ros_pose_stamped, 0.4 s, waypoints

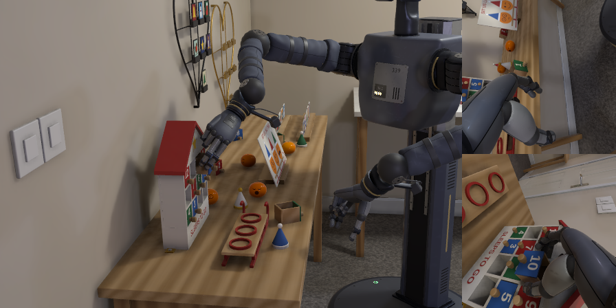R 719 -107 198, 42 -44 -79, 73 69 0, 63, tips 15 7 125, 24 85 126, 7 85 126, -10 41 57, -22 41 52. L 517 196 36, 40 -12 -91, 29 96 0, 72, tips 15 -3 124, 24 -90 126, 6 -90 126, -10 -40 66, -21 -39 59. Base. Camera 1548 1163 667, -55 -78 -29, -81 59 -4
right_pose: {position: {x: 0.7191, y: -0.1066, z: 0.1978}, orientation: {x: 0.374, y: 0.870, z: -0.125, w: 0.295}}
right_gripper: {position: 0.0634}
right_thumb: {thumb_x: 0.0153, thumb_y: 0.0068, thumb_z: 0.1247}
right_index: {index_x: 0.0237, index_y: 0.0854, index_z: 0.1257}
right_middle: {middle_x: 0.0067, middle_y: 0.0850, middle_z: 0.1258}
right_ring: {ring_x: -0.0096, ring_y: 0.0408, ring_z: 0.0574}
right_little: {little_x: -0.0220, little_y: 0.0410, little_z: 0.0520}
left_pose: {position: {x: 0.5174, y: 0.1959, z: 0.0362}, orientation: {x: 0.142, y: 0.966, z: -0.029, w: 0.213}}
left_gripper: {position: 0.0720}
left_thumb: {thumb_x: 0.0149, thumb_y: -0.0032, thumb_z: 0.1244}
left_index: {index_x: 0.0238, index_y: -0.0900, index_z: 0.1255}
left_middle: {middle_x: 0.0060, middle_y: -0.0903, middle_z: 0.1256}
left_ring: {ring_x: -0.0097, ring_y: -0.0399, ring_z: 0.0660}
left_little: {little_x: -0.0210, little_y: -0.0391, little_z: 0.0594}
base: {forward: 0.0000, left: 0.0000, turn_left: 0.000}

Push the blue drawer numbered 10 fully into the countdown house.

right_pose: {position: {x: 0.6849, y: -0.0951, z: 0.1935}, orientation: {x: 0.364, y: 0.851, z: -0.150, w: 0.348}}
right_gripper: {position: 0.0724}
right_thumb: {thumb_x: 0.0153, thumb_y: 0.0023, thumb_z: 0.1246}
right_index: {index_x: 0.0240, index_y: 0.0903, index_z: 0.1255}
right_middle: {middle_x: 0.0067, middle_y: 0.0901, middle_z: 0.1256}
right_ring: {ring_x: -0.0097, ring_y: 0.0405, ring_z: 0.0630}
right_little: {little_x: -0.0210, little_y: 0.0395, little_z: 0.0564}
left_pose: {position: {x: 0.5172, y: 0.1961, z: 0.0363}, orientation: {x: 0.142, y: 0.966, z: -0.029, w: 0.214}}
left_gripper: {position: 0.0724}
left_thumb: {thumb_x: 0.0149, thumb_y: -0.0033, thumb_z: 0.1245}
left_index: {index_x: 0.0237, index_y: -0.0902, index_z: 0.1255}
left_middle: {middle_x: 0.0059, middle_y: -0.0905, middle_z: 0.1256}
left_little: {little_x: -0.0216, little_y: -0.0391, little_z: 0.0596}
